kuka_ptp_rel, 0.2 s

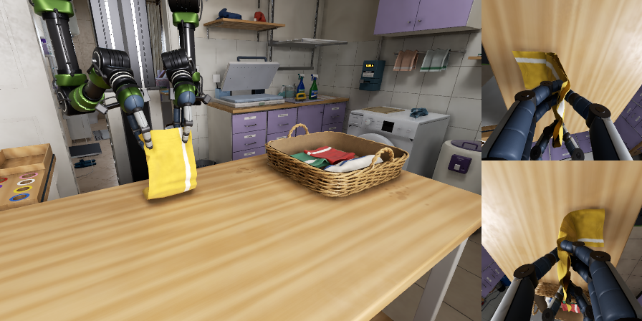R joints -19 -4 122 -8 -64 -158, 514 -71 1066, 22 19 -96, -97 0 -23, 0, tips 0 -5 147, 12 7 148, -12 6 148. L joints -27 -2 120 -16 -66 -152, 511 31 1067, 23 -16 -96, 97 0 23, 0, tips 0 6 147, 12 -6 148, -12 -5 147. Torso joints 773. Base. Camera 1187 -195 1263, -79 49 -36, 53 85 0

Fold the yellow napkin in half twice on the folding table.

R: PTP_REL {A1 0.96, A2 4.63, A3 -0.78, A4 1.34, A5 -6.04, A6 -1.06}
R: GRIP(0.3)
L: PTP_REL {A1 1.33, A2 4.61, A3 -1.02, A4 2.05, A5 -5.52, A6 -2.06}
